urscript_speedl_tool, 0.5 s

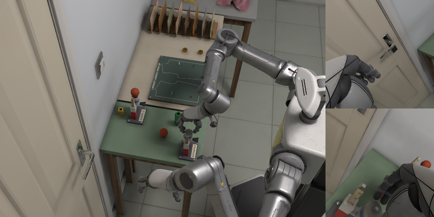R 128 1443 999, 0 100 -3, -98 0 22, 34, tips 14 25 134, 25 75 136, 7 75 136, -11 44 69. L 4 1192 583, 0 100 0, 92 0 -38, 104, tips 9 10 133, 25 -112 135, 6 -113 135, -11 -113 131. Base. Camera 1566, 1 79 61, 100 -1 0

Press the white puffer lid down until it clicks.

speedl(in_tool([0.000, 0.001, 0.000, 0.00, 0.01, 0.00]), a=5) # right
rq_move(219) # right
set_thumb([0.002, 0.014, 0.000]) # right
set_index([0.000, -0.008, 0.000]) # right
set_middle([0.000, -0.013, 0.000]) # right
set_ring([0.000, 0.000, 0.000]) # right
speedl(in_tool([0.000, 0.000, 0.000, 0.00, 0.00, 0.00]), a=5) # left
rq_move(0) # left
set_thumb([0.000, 0.000, 0.000]) # left
set_index([0.000, 0.000, 0.000]) # left
set_middle([0.000, 0.000, 0.000]) # left
set_ring([0.000, 0.000, 0.000]) # left
set_base([0.000, 0.000, 0.000])
